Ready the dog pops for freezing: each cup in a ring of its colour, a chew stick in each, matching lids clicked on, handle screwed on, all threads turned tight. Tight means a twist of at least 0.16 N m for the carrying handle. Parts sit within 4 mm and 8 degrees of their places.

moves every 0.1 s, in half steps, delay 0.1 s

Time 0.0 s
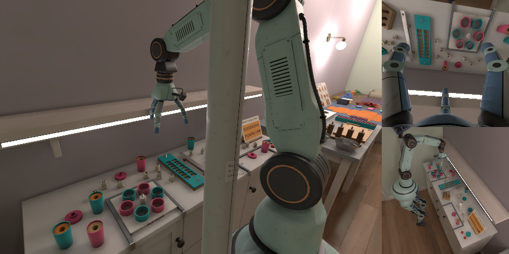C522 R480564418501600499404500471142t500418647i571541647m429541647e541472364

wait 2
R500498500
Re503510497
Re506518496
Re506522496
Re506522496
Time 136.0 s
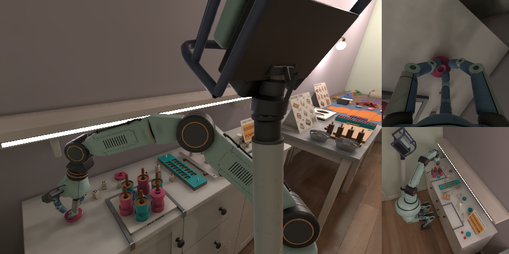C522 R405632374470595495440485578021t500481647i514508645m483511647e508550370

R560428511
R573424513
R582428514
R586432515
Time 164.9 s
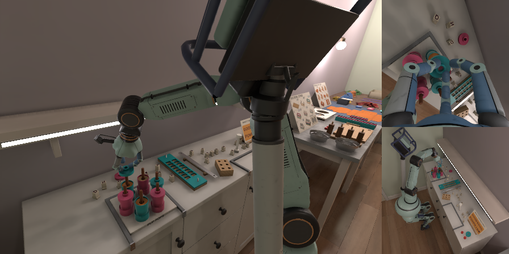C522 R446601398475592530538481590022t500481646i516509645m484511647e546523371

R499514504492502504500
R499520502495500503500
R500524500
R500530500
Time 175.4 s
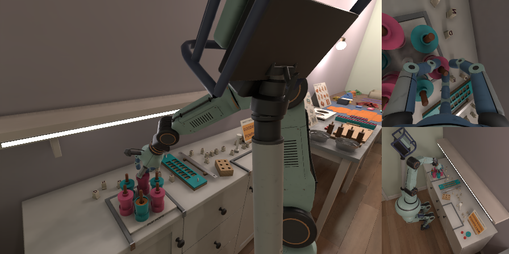C522 R458615409455584530518476595021t500481646i514508646m484510646e560519371

R497522501
R497526501
R497530503
R496530505
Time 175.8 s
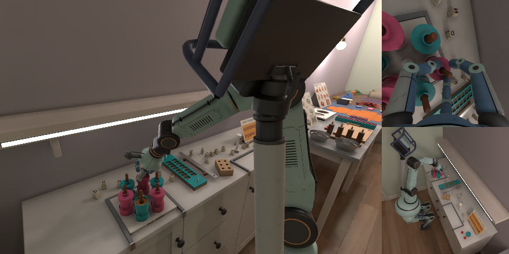C522 R458617408454584530518476595019t500484644i514508646m486513645e558519372

R498526506
R498514506
R501502504
R501490503
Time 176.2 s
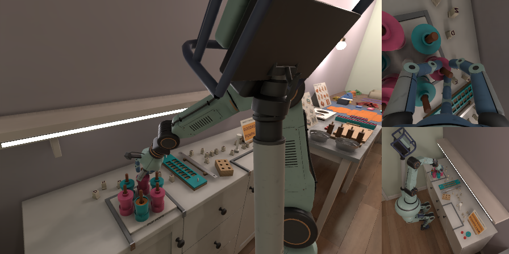C522 R458617408455584529518476595018t500484644i514508646m486513645e558520372

R502482501
hold
R500494500
R500498500m501499500
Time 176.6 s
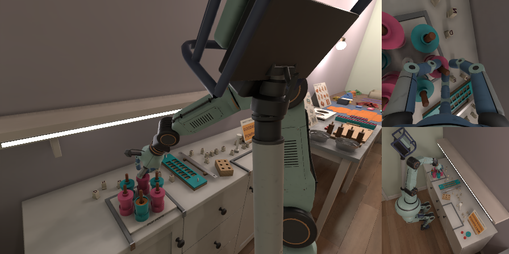C522 R458615409455584530518476595019t500482645i514508646m485509646e560519371

hold
hold
hold
hold
hold
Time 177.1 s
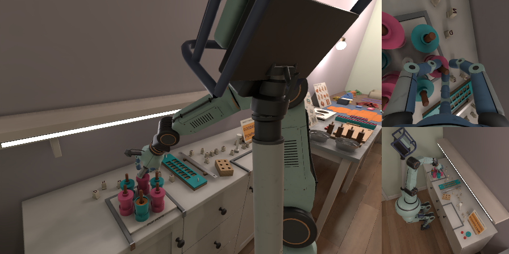C522 R458615409455584530518476595018t500482645i514508646m485508646e560519371

hold
R500498500
R500496500t500499501i501501500m499500500
R500486500t500496501i504503500m496502500
R500472500t500493501i507504501m493504501
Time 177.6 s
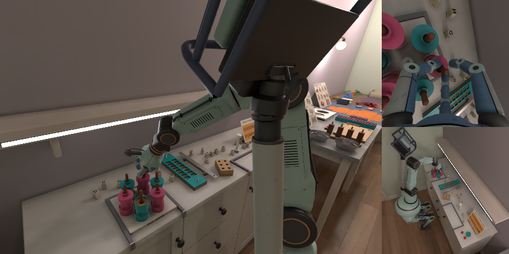C522 R459614409455584530518476595019t500482646i515508646m485508646e560519371

R500454500i507504501
R500442500
R500450500
R500464500m499501500
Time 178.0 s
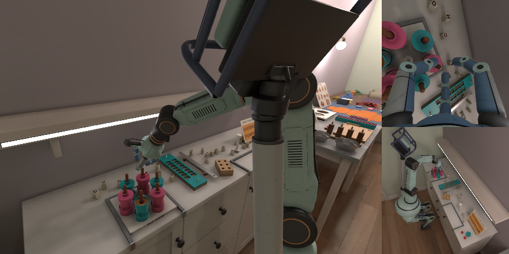C522 R458604409455584530518476595033t500475646i522513647m479512647e564518370

R499474502
R500484500
hold
hold
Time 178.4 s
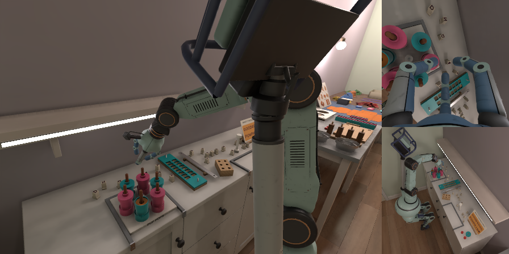C522 R458599409455584530518476595035t500475646i522513647m478513647e566518369

hold
B500499500
R500500500 B500495500
B500489500
B500482500
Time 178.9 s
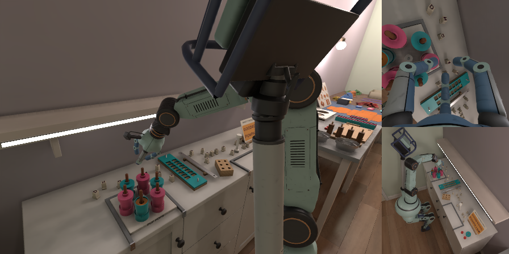C522 R459599409455584530518476595035t500475647i522513647m478513647e567518370

B501477500
B501473500
B500470499
B500467499
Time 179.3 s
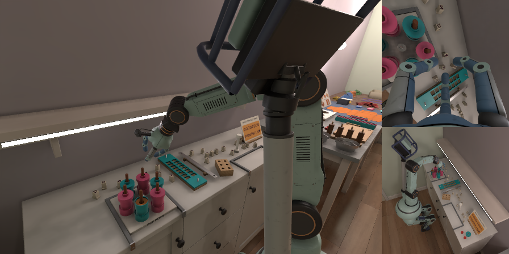C522 R467599416455584530518476595035t500475647i522513647m478513647e574518376

B501465500
B501464500
B501465500
B500467500
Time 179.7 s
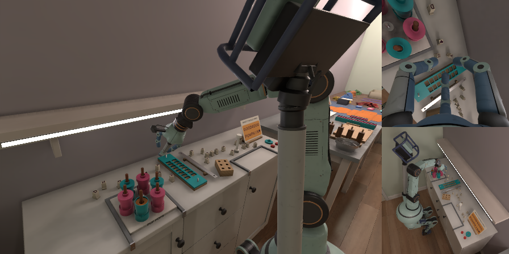C522 R479599427455584530518476595035t500475647i522513647m478513647e585518386

B500470500
B501473500
B501478500
B500483500
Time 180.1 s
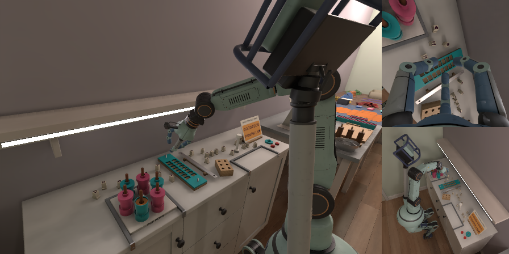C522 R489599435455584530518476595035t500475647i522513647m478513647e596518395

B500488500
hold
hold
hold
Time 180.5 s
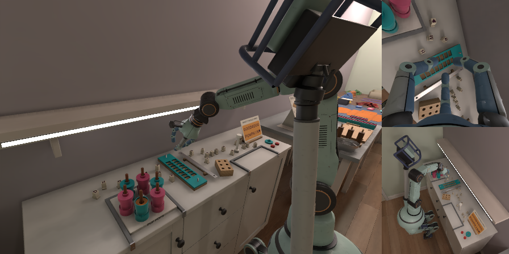C522 R492599438455584530518476595035t500475646i522513647m478513647e600518398

hold
hold
hold
R502498501t500501500i499499500m501499500
R512484508499500497500t500502499i497498499m503498499
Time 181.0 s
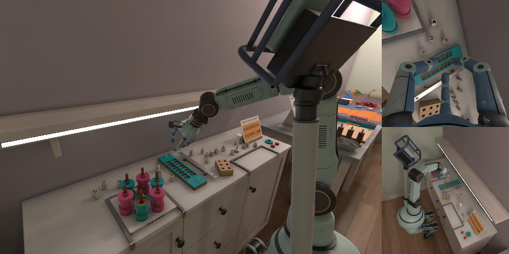C522 R492599438455584530518476595035t500475646i522513647m478513647e600518398

R529470520496502494500
R555468539492502491500
R575476554491502489500t500501500i498499499
R585486561490504486500
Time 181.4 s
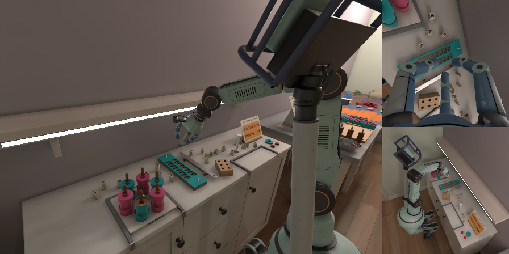C522 R498594442459587527518478596029t500477646i520511646m481511646e604517397

R585494561490504486500m501500500
R587498564490504486500t500498501i502501501m499501501
R587502562490504486500t500501500i499500500m501499500
R587506562492504485500t500501500
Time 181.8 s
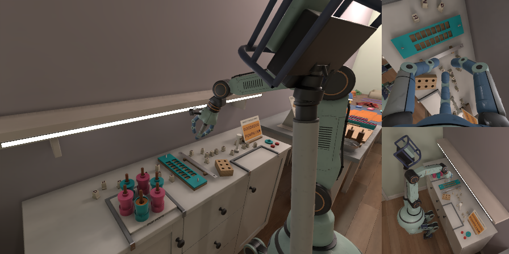C522 R518592455467592521518485597028t500477646i519511645m481511646e607516392

R587508562492504485500t500499500i501501500m499500500
R589510564492504487500t500500501i501500501m499501501
R589510564492504487500
R587512562492504485500
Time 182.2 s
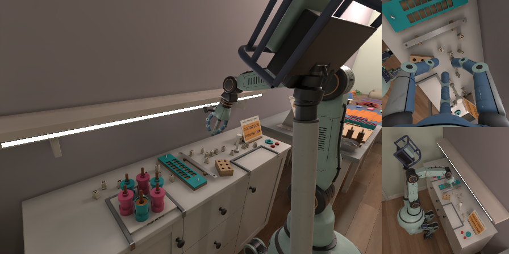C522 R537593469476596515519490598029t500477646i519511646m481511646e604516392

R589514562494502486500
R590514565494502487500
R590516565494504487500
R590518565494504487500
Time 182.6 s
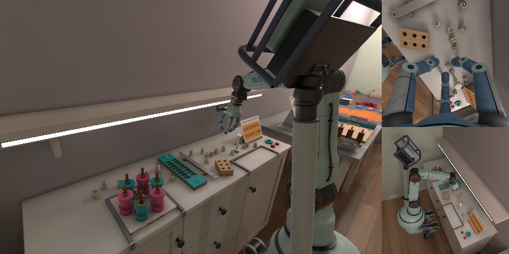C522 R556596482485598509520494598030t500477647i520511647m480512647e599518397

R587518562494504487500
R585518561495504490500
R587518562497502491500
R589520562497502491500
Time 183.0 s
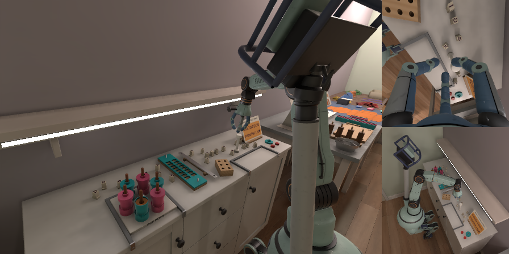C522 R576599495492600504522498597030t500478647i520511647m480512647e597521409

R589522562497502491500
R586522559496502492500
R588522560498502493500
R586524559
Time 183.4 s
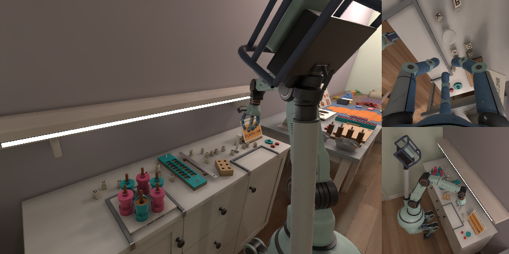C522 R595604509497600501523500597030t500478647i520511647m480512647e599526422

R584524559499500496500
R586526559
R586528559
R588532560
